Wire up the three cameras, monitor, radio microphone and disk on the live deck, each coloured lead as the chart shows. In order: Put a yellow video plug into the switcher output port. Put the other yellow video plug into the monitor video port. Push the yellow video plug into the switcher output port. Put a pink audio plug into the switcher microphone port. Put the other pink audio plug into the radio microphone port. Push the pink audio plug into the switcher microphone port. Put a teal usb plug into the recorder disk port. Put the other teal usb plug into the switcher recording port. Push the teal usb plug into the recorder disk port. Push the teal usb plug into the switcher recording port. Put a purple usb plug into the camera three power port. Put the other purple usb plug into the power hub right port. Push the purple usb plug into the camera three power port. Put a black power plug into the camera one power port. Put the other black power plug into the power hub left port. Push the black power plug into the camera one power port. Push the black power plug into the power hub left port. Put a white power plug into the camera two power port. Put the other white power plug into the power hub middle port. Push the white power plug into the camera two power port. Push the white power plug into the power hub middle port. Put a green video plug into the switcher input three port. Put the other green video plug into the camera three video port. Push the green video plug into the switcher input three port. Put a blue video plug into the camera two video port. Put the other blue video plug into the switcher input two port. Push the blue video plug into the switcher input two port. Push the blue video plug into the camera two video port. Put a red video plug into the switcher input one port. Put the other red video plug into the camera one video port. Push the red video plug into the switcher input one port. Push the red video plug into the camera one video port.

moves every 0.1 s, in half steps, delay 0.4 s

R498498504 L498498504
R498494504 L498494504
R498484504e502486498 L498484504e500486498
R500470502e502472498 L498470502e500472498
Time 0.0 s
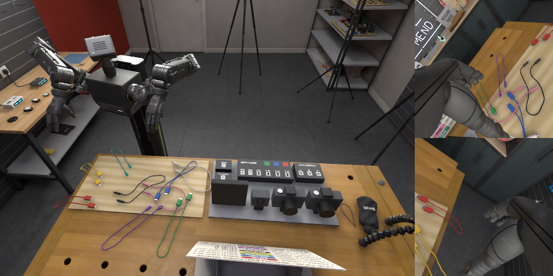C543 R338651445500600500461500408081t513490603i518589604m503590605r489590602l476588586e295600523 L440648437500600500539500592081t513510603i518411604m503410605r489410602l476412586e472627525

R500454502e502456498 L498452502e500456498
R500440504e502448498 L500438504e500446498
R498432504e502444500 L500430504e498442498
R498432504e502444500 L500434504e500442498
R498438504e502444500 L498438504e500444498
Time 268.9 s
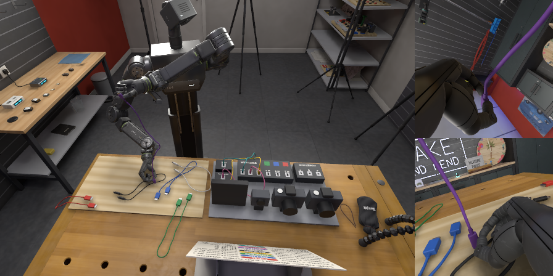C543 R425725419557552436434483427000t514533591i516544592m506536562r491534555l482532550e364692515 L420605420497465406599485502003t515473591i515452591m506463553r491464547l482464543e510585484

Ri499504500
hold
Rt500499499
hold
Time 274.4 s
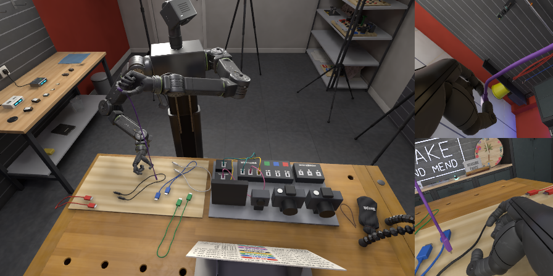C543 R418718427557552436434484427025t514513590i513566592m506536562r492534555l482532550e353684521 L425595412451483414580532448003t515473591i516452591m506463553r491464547l482464543e528630472

L512504486534512536500
L512504486532514536500
L512506484532514536500
L510506484534514536500
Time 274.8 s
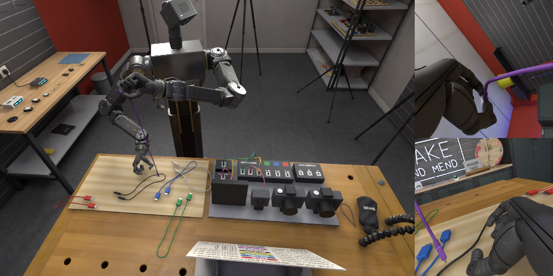C543 R418718427557552436434484427025t514513590i513566592m506536562r492534555l482532550e353684521 L427595410448489415567555451003t515473591i516452591m506463553r491464547l482464543e523641472

L510508484534514536500
L508510486534514536500
L508512486534512536500
L508518486532512534500
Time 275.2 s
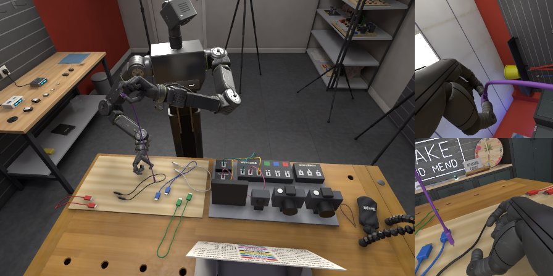C543 R418718427557552436434483427025t514513590i513566592m506536562r492534555l482532550e353684521 L428596407443493418551575458003t514473591i516452591m506463553r491464547l482464543e517650473

L508526488528510528500
L506534492520508522500
L504534496512504514500e480532516
L502530500506502508500
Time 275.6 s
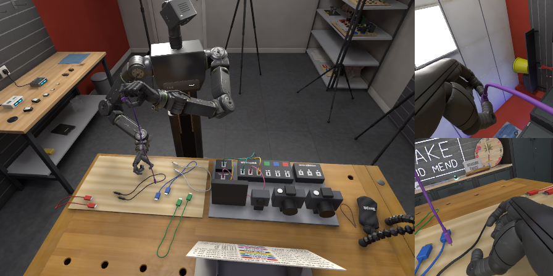C543 R418718427557552436434483427025t514513590i513566592m506536562r492534555l482532550e353684521 L429598404439496421534589469003t514473591i516452591m506463553r491464547l482464543e512655475

L502518502
hold
hold
hold
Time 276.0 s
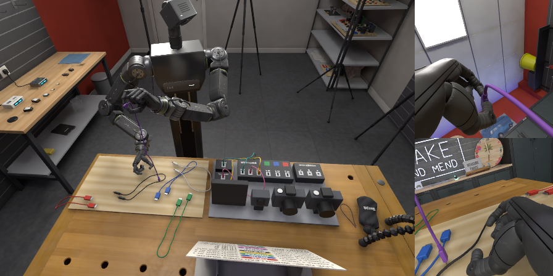C543 R418718427557552436434483427025t514513590i513566592m506536562r492534555l482532550e353684521 L429604403436497423522595478003t514473591i516452591m506463553r491464547l482464543e507663478

hold
hold
hold
hold
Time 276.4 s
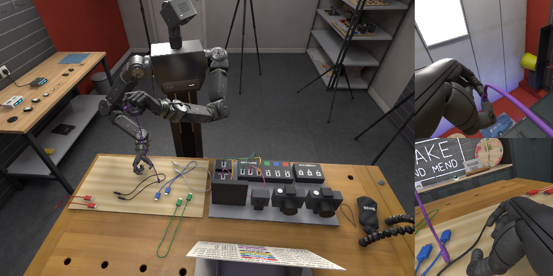C543 R418718427557552436434483427025t514513590i513566592m506536562r492534555l482532550e353684521 L429605403436497424521595479003t514473591i516452591m506463553r491464547l482464543e507664478

hold
R500496502500498500500
R498486492502486506500
R496474482506468512500
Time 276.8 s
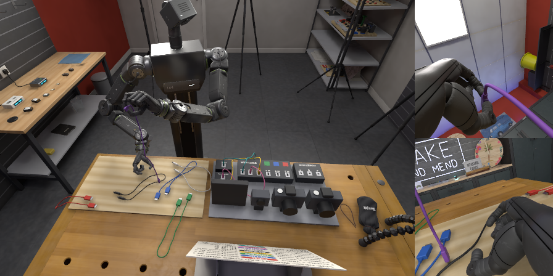C543 R418718427557552436434483427025t514513590i513566592m506536562r492534555l482532550e353684521 L429605403436497424521595479003t514473591i516452591m506463553r491464547l482464543e507664478

R500466470516446516500
R506466466526430518500
R518476468532420518500
R526490472532418516500
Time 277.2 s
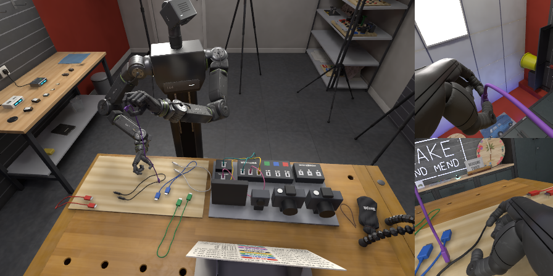C543 R417717427559553439436483425025t514513590i513566592m506536562r492534555l482532550e353683520 L429605403436497424521595479003t514473591i516452591m506463553r491464547l482464543e507664478

R534506476524432512500
R538518480516452508500
R532518488
hold
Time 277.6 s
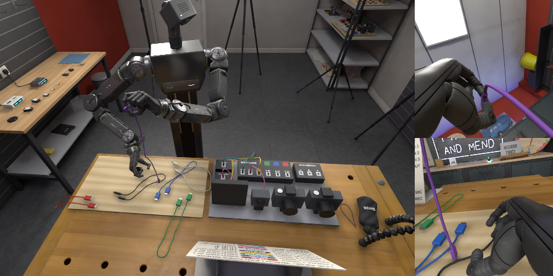C543 R421714422571566476475492404025t514513590i513566592m506536562r492534555l482532550e343664503 L429605403436497423522595479003t514473591i516452591m506463553r491464547l482464543e507664478

hold
hold
hold
hold
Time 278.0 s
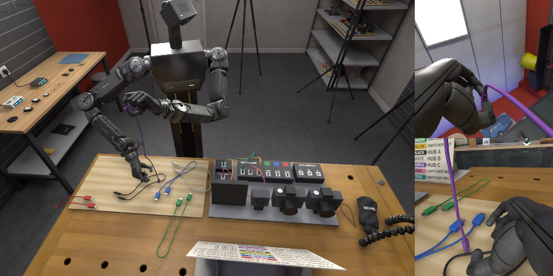C543 R426717420572570495496498400025t514513590i513566592m506536562r492534555l482532550e345658493 L429605403436497424521595479003t514473591i516452591m506463553r491464547l482464543e507664478

hold
R512510502t500501501i501497500
R522520500t500504500i501495500
R534530500502500502500i501495500
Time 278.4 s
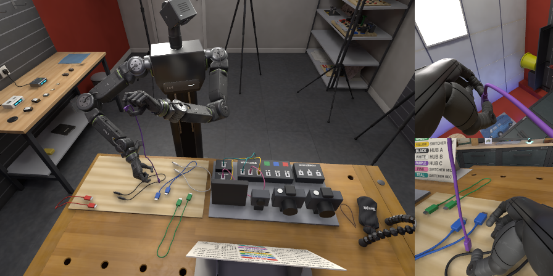C543 R426717420571570496496498400025t514513590i513566592m506536562r492534555l482532550e345658493 L429605403436497424521595479003t514473591i516452591m506463553r491464547l482464543e507664478

R538534498i500495500
R536532500t500502500i500495500
R532526500t500502500i500495500
R520516502t501503500i501495500 Lt502489495
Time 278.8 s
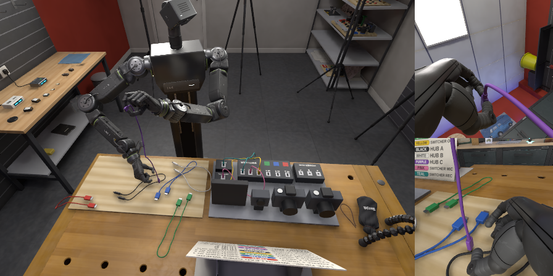C543 R428719420571570496496498400021t513515591i514562592m506536562r492534555l482532550e346660492 L429605403436497424521595479003t514473591i516452591m506463553r491464547l482464543e507664478

Rt501504500i501495500
Rt501504500i501495500
Rt500504500i500495500
R502500502t500504500i500495500
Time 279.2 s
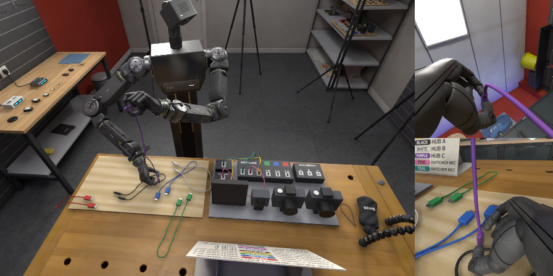C543 R433724419571570497496499400015t514518590i514556592m506536562r492534555l482532550e350665490 L429605403436497424521595479003t514473591i516452591m506463553r491464547l482464543e507664478

Rt500504500i500495500
Rt500504500i501495500
Rt500499500i500499500
Rt500501499i501497498r500500499
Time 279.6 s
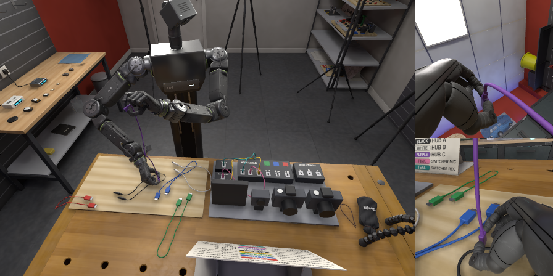C543 R434725419571571496496499400007t514523590i515550592m506536562r492534555l482532550e351666490 L429605403436497424521595479003t515473591i516453591m506463553r491464547l482464543e507664478

Rt500504497i501495496m500500498r500500497l500500498
Rt501507497i501494496m500500497l501500498
hold
Rt501506498i502492496m500500497r500500498l501501498
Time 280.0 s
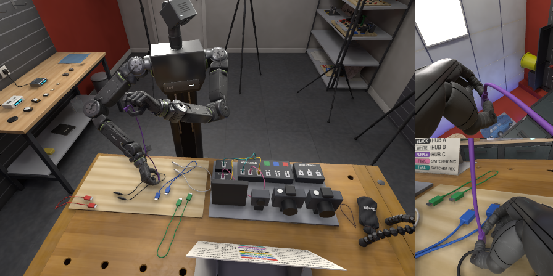C543 R434725419571571496496499400005t514525591i515547593m506536562r492534555l482532550e351666490 L429605403436497424521595479003t515473591i516453591m506463553r491464547l482464543e507664478

Rr500500498
Rm500500497r500500498l500500498
Rr500500498l500500498
R502496502t500508497m500500497r500500498 L504502504
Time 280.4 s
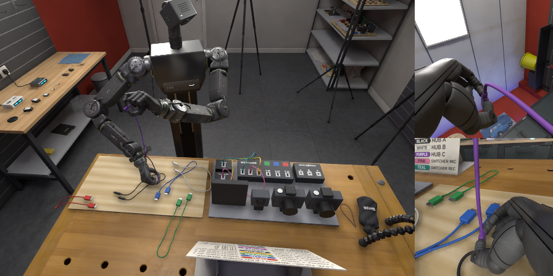C543 R434725419571571496496499400003t515526590i515547592m506536559r492534553l483532548e351666490 L429605403436497424521595479003t515473591i516453591m506463553r491464547l482464543e507664478

R502482502t501511495i500489493r500500498l500501498 L504524504502496498500
R502466504m500500498r500501498 L506550502502490498500
R500446504500502498500t502513494i501487492m500501498 L508570496510468494500
R500428504502502496500l500501499 L512576490520444490500
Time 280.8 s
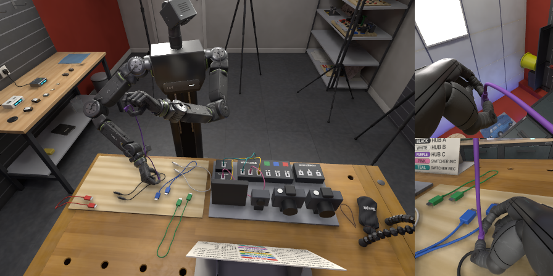C543 R434725419571571496496499400003t515526590i518546592m506536556r492534550l482533545e351666490 L429605403436497424521595479003t515473591i516453591m506463553r491464547l482464543e507664478

R494412506506502494500 L514572486534432476500e522506502
R492402508510502492500r500501499 L520568486548434460500e574434461
R486398510514504488500 L526566488558450442500e607368433
R484398512518504482500 L534574492567470431500
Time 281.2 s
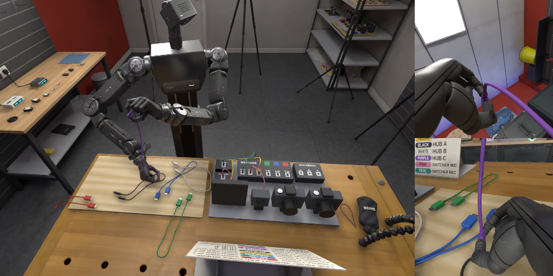C543 R434718419571570496495499400003t514526590i515547592m506537553r492535548l482534544e349663490 L430614401446502416526595486003t515473591i516453591m506463553r491464547l482464543e505671482

R478396514522506478500 L538588500569498421500
R474396516524506476500 L540600512565520416500
R472396518526506476500 L550612524551542420500
R474398518526506476500 L560622534537558428500e590400509
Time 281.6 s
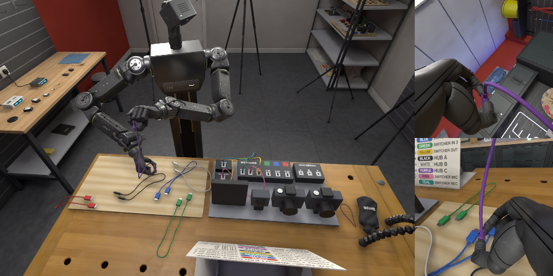C543 R432703420575566499493506400003t514526590i515547592m506537553r492535547l482535543e344653490 L433626399478536409548585522003t516473591i516453591m506463553r491464547l482464543e517658476

R476404516526506478500 L570632541518568440500
R478410514524506478500 L574634543502572452500
R482424514520506482500 L570622537488566466500
R486436512516504484500 L560602530482556478500
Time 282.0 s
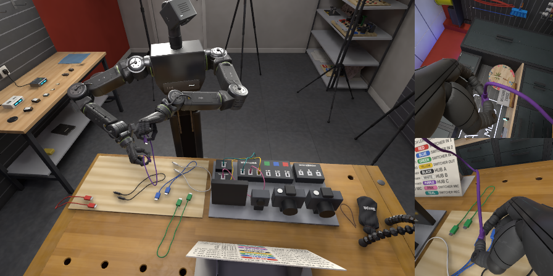C543 R428689422582557504491519402003t515526590i515547592m506537553r492535547l482535543e340645492 L439642401489566425579552534003t516473591i516453591m506463553r491464547l482464543e527641473

R490458510 L540568520484536488500
R494476506 L522536512
Lt500488494
hold
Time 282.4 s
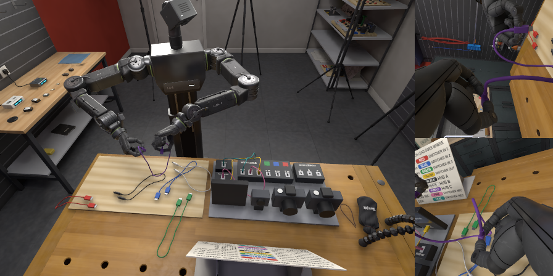C543 R424675424588548507490532406003t515526590i515547593m506537553r492535547l482535543e337637497 L450664407482571432596526501003t516473591i516453591m506463553r491464547l482464543e541632476

R502498502500500498500
hold
hold
hold
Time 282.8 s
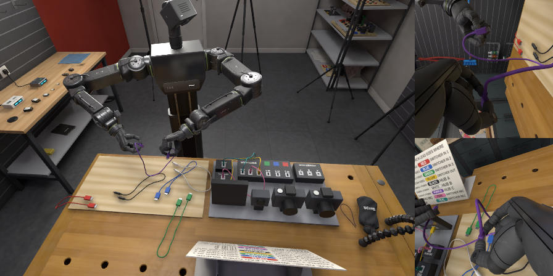C543 R423671425589544508491536407003t515526590i515547593m506537553r492535547l482535543e336636499 L453670409476568431597522489003t516473591i516453591m506463553r491464547l482464543e545630478

hold
hold
hold
hold
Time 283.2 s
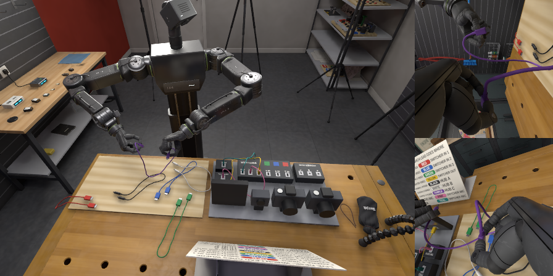C543 R423671425590544508491536407003t515526590i515547593m506537553r492535547l482535543e336636499 L453670409476568431597522489003t515473591i516453591m506463553r491464547l482464543e545630478

B500501500
B502506500
L502498504 B504514500
Re502500496 Le498496498 B507525500
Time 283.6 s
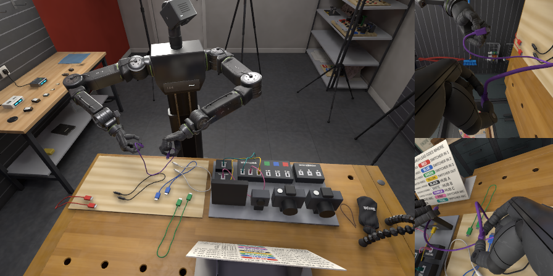C543 R423671425590544508491536407003t515526590i515547593m506537553r492535547l482535543e336636499 L453670409476568431597522489003t515473591i516453591m506463553r491464547l482464543e545630478

R512498502500500502500 B509535500
B512544500
B514552500
B516559499
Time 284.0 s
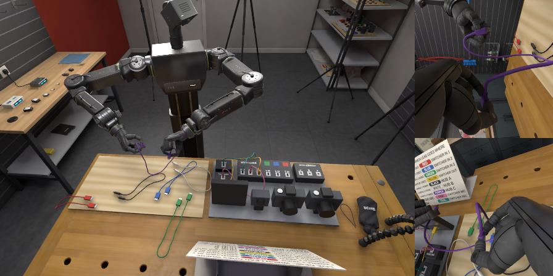C543 R426671424590543508491536407003t515526590i515547593m506537553r492535547l482535543e338636498 L456670408476568431597522489003t515473591i516453591m506463553r491464547l482464543e548630478

L500498504500502500500 B518564499
B519567499
R502498502 B519569500
B519570500
